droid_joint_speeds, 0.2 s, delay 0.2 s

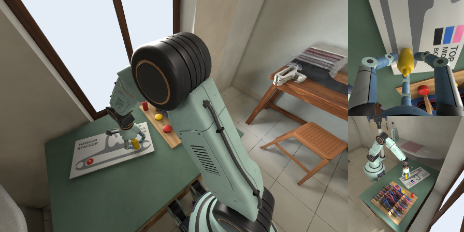R joints -15 23 106 -4 40 73, 438 124 66, 0 1 -100, 58 -82 0, 42, tips 0 -29 146, 25 14 146, -25 14 146. Torso joints 182. Base. Camera 40 163 668, 52 -40 -75, -61 -80 0

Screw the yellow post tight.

[0.00, 0.00, -0.01, -0.01, 0.01, -2.04, 0.71, 0.000, 0.000, 0.000, 0.000, 0.000, 0.000, 0.000, 0.000, 0.000, 0.000, 0.000, 0.000, 0.00]
